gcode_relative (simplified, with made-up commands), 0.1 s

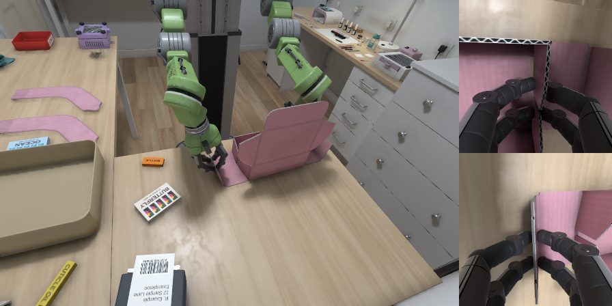R 534 -184 47, -1 29 -96, -2 96 29, 2, tips 18 -9 146, 18 9 147, -18 9 147, -18 -8 148. L 524 119 28, -6 15 -99, -3 99 15, 0, tips 18 7 146, 18 -6 145, -18 -6 141, -18 8 141. Base. Camera 972 -339 566, -63 30 -71, 35 93 8

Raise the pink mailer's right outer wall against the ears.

T1 G91 G1 X0.4 Y1.7 Z3.1 A-1.1 B-0.2 C0.0 S0.0
T1 M100 (index) 0.0 2.2 -0.1
T1 M100 (middle) 0.0 2.5 -0.1
T1 M100 (ring) 0.0 -2.2 -0.4
T2 G91 G1 X0.0 Y0.0 Z0.0 A0.2 B0.0 C0.0 S0.0
